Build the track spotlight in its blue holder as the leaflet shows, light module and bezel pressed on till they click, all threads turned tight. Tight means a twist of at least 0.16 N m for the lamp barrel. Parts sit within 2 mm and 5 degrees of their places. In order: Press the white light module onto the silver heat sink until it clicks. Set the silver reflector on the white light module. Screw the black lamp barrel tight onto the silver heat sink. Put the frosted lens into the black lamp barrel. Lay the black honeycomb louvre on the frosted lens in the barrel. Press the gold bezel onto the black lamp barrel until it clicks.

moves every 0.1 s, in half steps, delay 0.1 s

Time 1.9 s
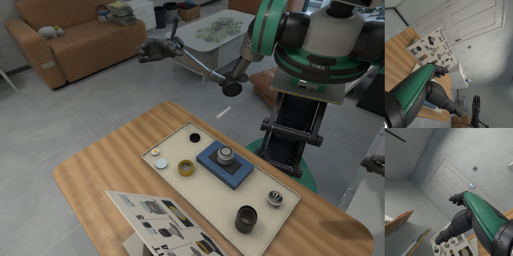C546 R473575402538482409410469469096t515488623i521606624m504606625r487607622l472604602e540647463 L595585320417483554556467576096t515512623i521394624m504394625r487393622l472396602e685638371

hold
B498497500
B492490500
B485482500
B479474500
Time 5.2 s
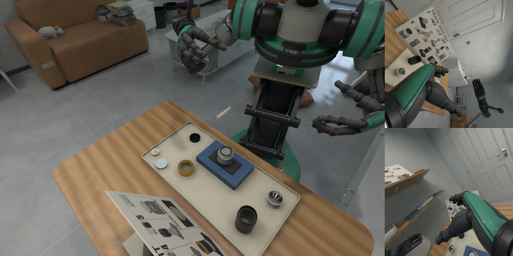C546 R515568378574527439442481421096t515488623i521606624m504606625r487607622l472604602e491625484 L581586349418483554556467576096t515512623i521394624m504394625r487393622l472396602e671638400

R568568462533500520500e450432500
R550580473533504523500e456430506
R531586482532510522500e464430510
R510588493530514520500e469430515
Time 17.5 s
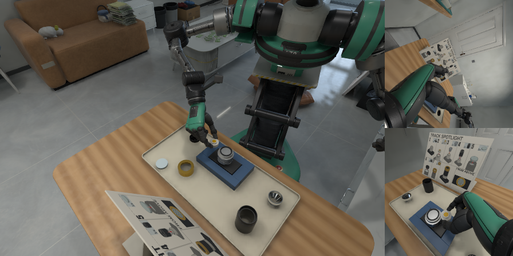C546 R515638364550583476458500409015t515527625i515568625m506545562r490542556l478542551e477596480 L605585335406483531535467588096t515512623i521394624m504394625r487393622l472396602e681638407

R545500476
R532508483
R517516494
R506520500
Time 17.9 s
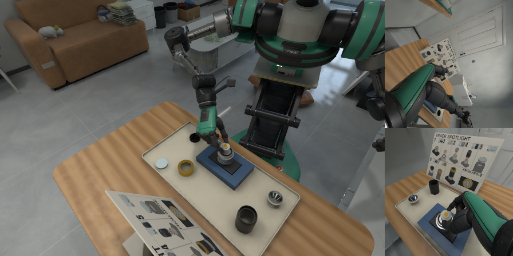C546 R523640360550583476458500409015t515527625i515568625m506545562r490542556l478542551e478600475 L606585335406483531535467588096t515512623i521394624m504394625r487393622l472396602e680638407

R500518500e501500499
R500510500e499496499
R500504500501502499500
hold
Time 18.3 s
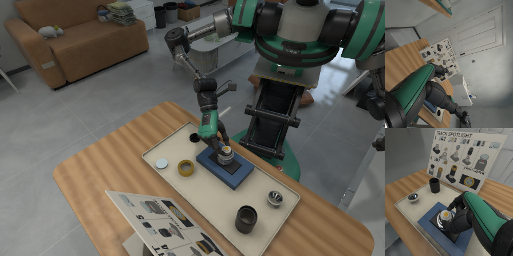C546 R524642360550583476458499409015t515527625i515568625m506545562r490542556l478542551e478600474 L606585335407483531535467588096t515512623i521394624m504394625r487393622l472396602e680638407

R500504500
Rt501507498i501493498r500501500
Rt500502500i500498500
R500502500t500499500i500501500r500499500
Rt500499500r500499500
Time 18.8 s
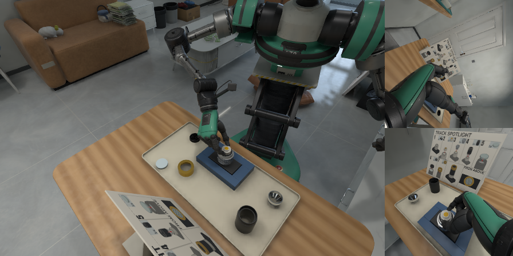C546 R524642360551583476457500410018t515525625i515570625m506545562r490542556l478542551e478600474 L606585335406483531535467588096t515512623i521394624m504394625r487393622l472396602e680638407

Rt500498500i500502500
Rt500498500i500503500
Rt500496500i500504500
R500492500
R500484500t500498500i501500500
R500478500t500499500i500499500m500499505r500499502l500499503
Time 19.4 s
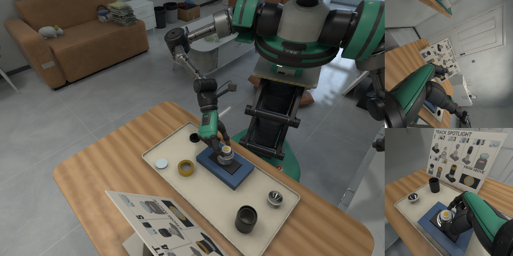C546 R524641360551583476457500410023t515521625i515573625m506545562r490542556l478542551e478599474 L606585335406483531535467588096t515512623i521394624m504394625r487393622l472396602e681638407

R500480500t500505500i500497500m500498512r500499510l501497508
R500486500t500511500i499492500
R500492500t500512500i500488500
Rt500505499i500495499m500501501r500500501
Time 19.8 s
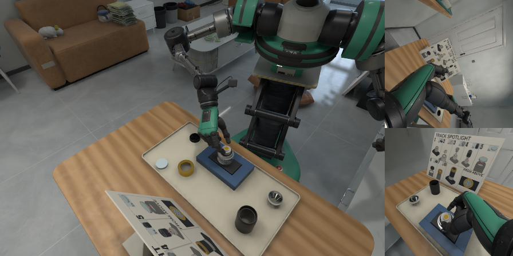C546 R524638360551583476457500410013t515528625i515568626m506543573r490540565l479539559e478599474 L606585335406483531535467588096t515512623i521394624m504394625r487393622l472396602e681638407

Ri500498500m500501500r500500501
R501500501t500501500i500499500
R501504501t501507499i501493499r500500499
R500510500t500500501i500498500r500500499
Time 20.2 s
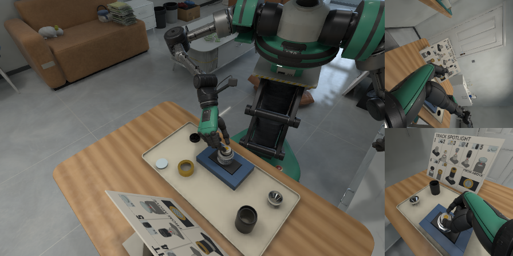C546 R524638360551583476457500410007t515532624i515563625m506544574r490540566l479539559e478599474 L606585335406483531535467588096t515512623i521394624m504394625r487393622l472396602e680638407

R500516500t500502500i500498500
R500518500t500506498i501494498m500500499r500500499l500501499
R500524503t499499500i500501500m500500501r500500501l500501500
R501530501r500500501l500500501
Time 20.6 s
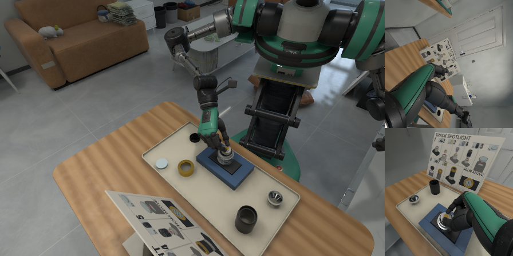C546 R524639360551583475457499410001t517535624i516559625m506544573r490540565l479539559e478599474 L606585335407483531535468588096t515512623i521394624m504394625r487393622l472396602e680638407

R501534501t497497501
R501534501t497501500i499501501
R503534500504500501500t498506498i500496499m500500497r500500498l500500498
Rt498511497i501491497r500500497l501500497
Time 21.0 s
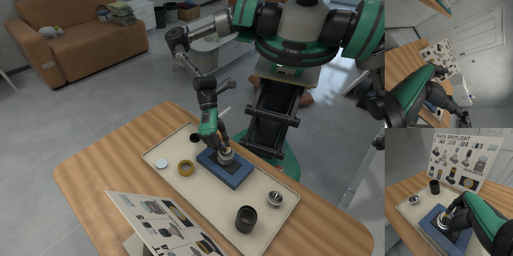C546 R523640360551582474457498410001t518535624i516558624m506544575r490540566l479539560e478600475 L606585335407483531535468588096t515512623i521394624m504394625r487393622l472396602e680638407

Ri501491497m500500497
R501532501m500500497r500500497l501501497
R501522501t497508497i500493498m500500497r500500497
R503512500i500494498m500500497r500500497l500500498
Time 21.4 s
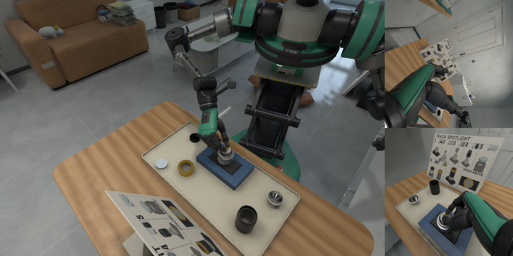C546 R523640360551582475457498410000t519537623i517557624m506544570r490540562l479540556e478600475 L606585335407483531535468588096t515512623i521394624m504394625r487393622l472396602e680638407

R503500500t497506498i500495498m500500497r500500497l500500498
R501492501t498505499i501496499
R501488501t498499500i500501500m500499500r499500500l500501500
R501488501t498489501i499510501m500499504r500500502l500500502
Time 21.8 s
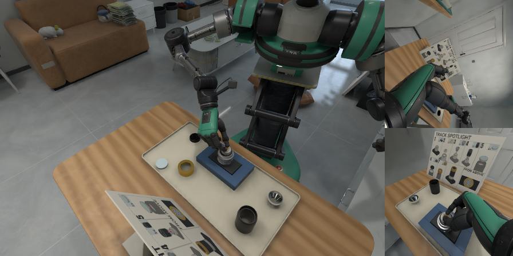C546 R524639360551583476457500410000t516538623i516556624m507544567r490540559l479540554e478599474 L606586334406483531535467588096t515512623i521394624m504394625r487393622l472396602e681638406

Rt499482501i499517502r500501505l500499505
Rt499484501i499515501m500499504
Rm500500502r500500504l500500504
R500504500m500500502
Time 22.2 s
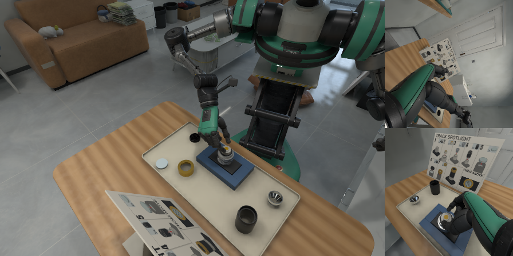C546 R524638360550583476457500410020t515522624i515572625m507543572r490541564l479539558e478599474 L606585335406483531535467588096t515512623i521394624m504394625r487393622l472396602e681638407

R500510500m500501502l500500501
R500516500
R500518500
R500516500
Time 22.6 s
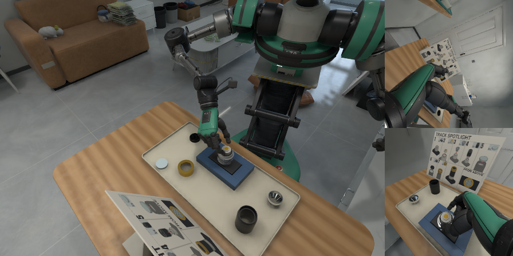C546 R524640360551583476457500410024t515520624i515573625m507544574r490540566l479539560e478600474 L606585335406483531535467588096t515512623i521394624m504394625r487393622l472396602e681638407

hold
hold
R501500501
Rt500505500i500496500
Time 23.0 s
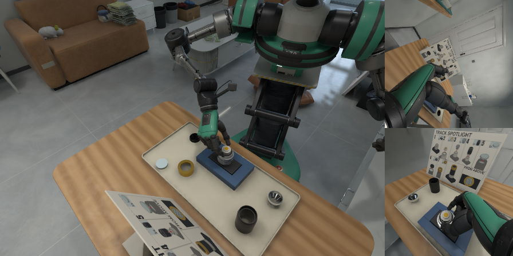C546 R524642360551583476457500410024t515520624i515573625m507544574r490540566l478539560e478600474 L606585335407483531535467588096t515512623i521394624m504394625r487393622l472396602e681638407

hold
Rt500505500
Rt500504500i500497500
Rt500504500i500496500
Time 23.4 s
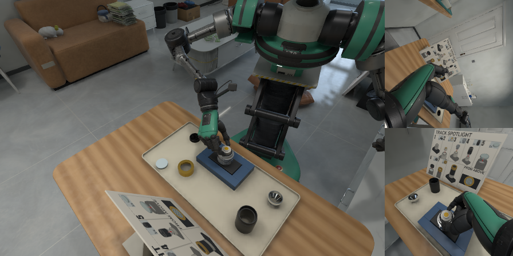C546 R524642360551583476457500410017t515525624i515570625m507544574r490540566l478539560e478600474 L606585335407483531535467588096t515512623i521394624m504394625r487393622l472396602e681638407

Rt500501500i500501500
Rt501505499i501495499m500500499r500500499l500500499
Rt501511497i501490497m500500497r500500497l501500497
Rt501514496i501486497
Rm500500497r500500497l501501497
R500498500t501514496m500500497r500500497l501500497
R500494500i502487497m500500497
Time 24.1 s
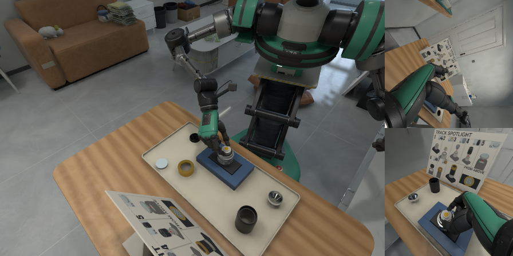C546 R524642360550583476457500410014t515527624i515568625m507544570r491540562l479540556e478600474 L606585335407483531535467588096t515512623i521394624m504394625r487393622l472396602e681638407

R500490500m500500497r500500497l500500498
R500488500m500500497l500500498
R500488500t502513497m500500497r499500497l500500498
hold
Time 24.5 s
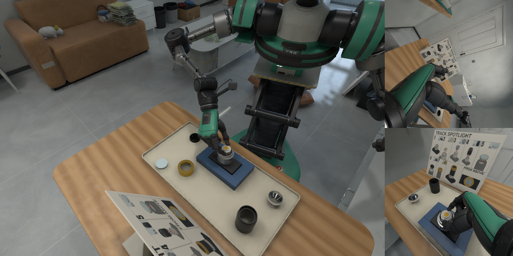C546 R524640360551583476457500410014t514527624i515568625m507544566r491540559l479539553e478600474 L605585335407483531535467588096t515512623i521394624m504394625r487393622l472396602e680638407

Rm500500497r500501498l500501498
R499496501
hold
R500498500m500501499r499502499l500501499
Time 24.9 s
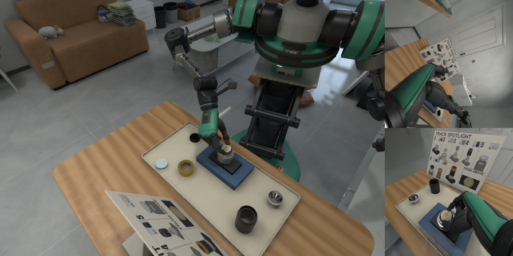C546 R524640360551583476457500410014t515527624i515568625m507544563r491541557l479540551e478600474 L605585335406483531535467588096t515512623i521394624m504394625r487393622l472396602e681638407

R500504500
R501508501
R501508501
R500506500t501507499i501493499
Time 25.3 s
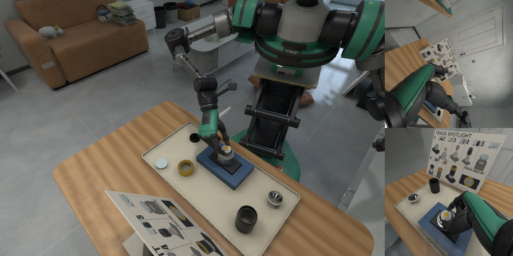C546 R524642360550583476457500410015t515527624i515568625m507545563r490542556l478541551e478600474 L605585335406483531535467588096t515512623i521394624m504394625r487393622l472396602e681638407

Rt501500500i500499500
Rt500499500i500501500
Rt500499500i500502500
Rt500499500i500503500
Rt500498500i500503500
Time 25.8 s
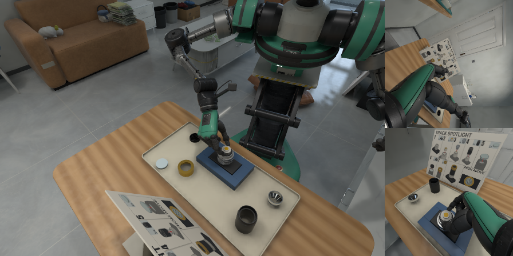C546 R524642360551583476457500410018t515524625i515570625m507545563r490542556l478541551e479601474 L606585335406483531535467588096t515512623i521394624m504394625r487393622l472396602e681638407

R497488503500502500500t500496500i500504500m500500501r500500501l500500501
R492472506500504500500t500493500i500505500m500499505r500499502
R501460496499508499500m500498507r500498506l501498505e497486494
R523458475499512499500i500503500m500498507r500499504l500499503e502496472
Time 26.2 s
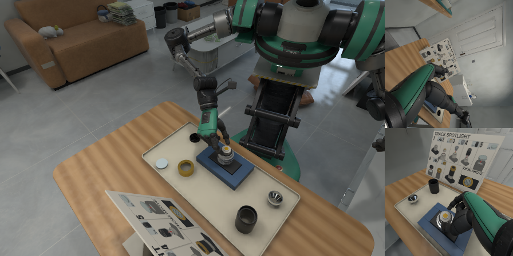C546 R523638361550583475455500411026t515519625i515575625m507544566r490542558l478541552e478599475 L605585335407483531535467588096t515512623i521394624m504394625r487393622l472396602e680638407

R547464456499514499500m499500506l501499506e514512442
R565476443500516497500m499501504r500500502e524522421
R573494437500516497500t500495500i500504500m500501503l501499504e535528413
R576512437499518499500t500494500i500506500r500500502e543534414
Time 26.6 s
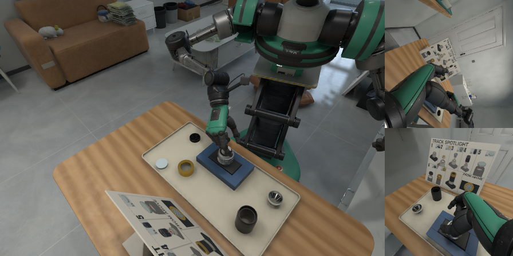C546 R533632350549582469446500416029t515517625i515577625m506543573r490541562l479540558e483603459 L606585335406483531535467588096t515512623i521394624m504394625r487393622l472396602e680637407

R569536441499518499500i500505500m500500501r500500502e550538423
R562556449499516499500r500500502e553542437
R558566453497516500500r500500502e556544449
R555572456497516500500e561544453
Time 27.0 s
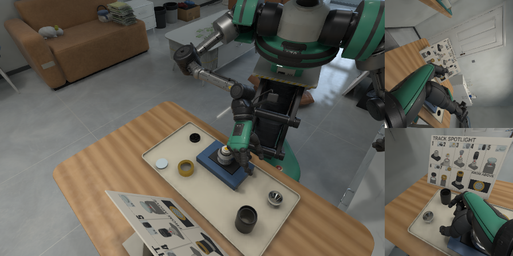C546 R548640338546581463436500423037t514511625i515583625m506544574r490540565l479539559e494611445 L606585335406483531535467588096t515512623i521394624m504394625r487393622l472396602e680638407

R546564463499514499500e555536461
R533546473499510499500e542524473
R519528485499506499500
R508512494
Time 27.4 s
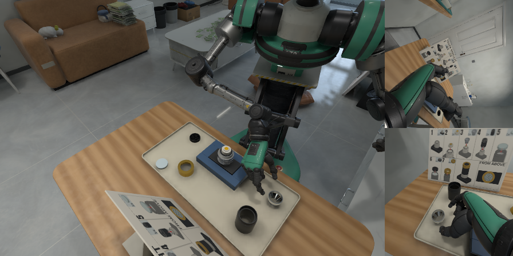C546 R557651330543580458430500429038t514511624i515583625m506544574r490540565l479539560e503616438 L606585334406483531535467588096t515512623i521394624m504394625r487393622l472396602e681638407

R501504499500502500500
hold
R499500501
R501502496
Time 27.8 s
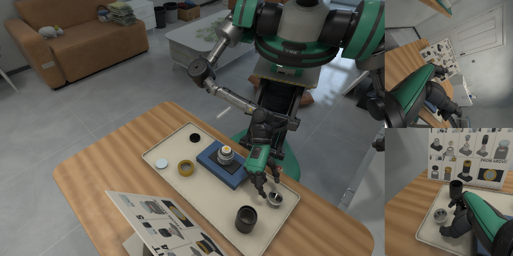C546 R557652330543580458429500430038t514511624i515583625m506544574r490540565l479539560e504617438 L606585335406483531535467588096t515512623i521394624m504394625r487393622l472396602e680638407

R507508484
R512514478
R512518478
R508520486
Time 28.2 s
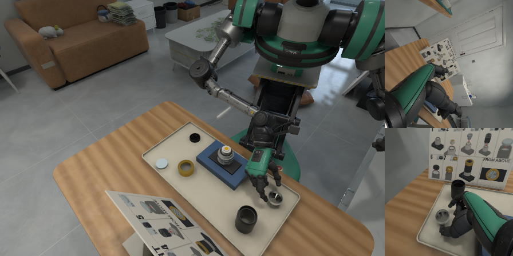C546 R559655326543580458429500430038t514511624i515583625m506544574r490540565l479539560e508618435 L606585335406483531535467588096t515512623i521394624m504394625r487393622l472396602e680638407

R507520493
R506514497
hold
R500500500
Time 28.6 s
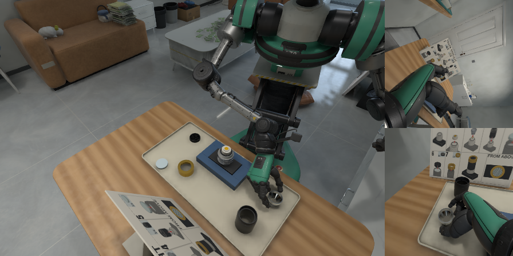C546 R560658325543580458429500430038t514511624i515583625m506544574r490540565l479539560e509619435 L606585335406483531535467588096t515512623i521394624m504394625r487393622l472396602e680638407

R500500500
hold
Rt500505500i500495500
hold
Ri500495500
Rt501504500i500495500
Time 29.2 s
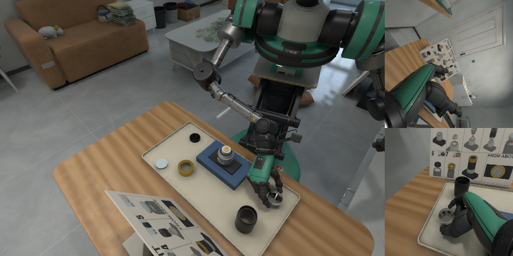C546 R560658325543580457429500430031t514515625i515579625m506544574r490540565l479539560e510619435 L606585335407483531535467588096t515512623i521394624m504394625r487393622l472396602e680638407

Rt500504500i500495500
Rt500504500i500495500
Rt500504500i500495500
Rt500502500i500497500
